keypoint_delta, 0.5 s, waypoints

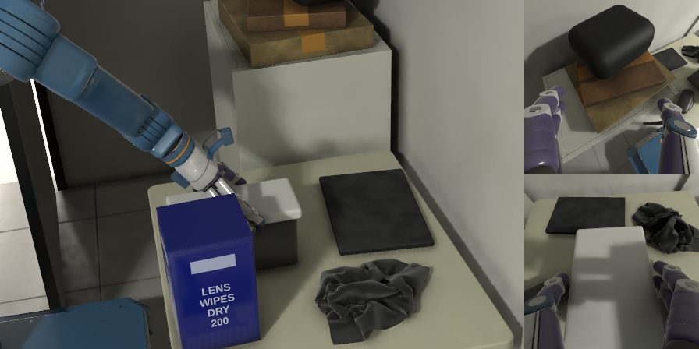R -81 808 1262, 64 76 12, 19 0 -98, 120, tips 0 -71 146, 12 66 147, -12 66 147. L -112 520 1835, 66 73 -17, -34 9 -94, 126, tips 0 75 145, 12 -74 147, -12 -74 147. Camera 924, -3 51 86, 100 7 0

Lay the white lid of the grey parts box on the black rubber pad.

R500500500502499494499499507t500499500i500492500m500492500 L500500500500500500500500500
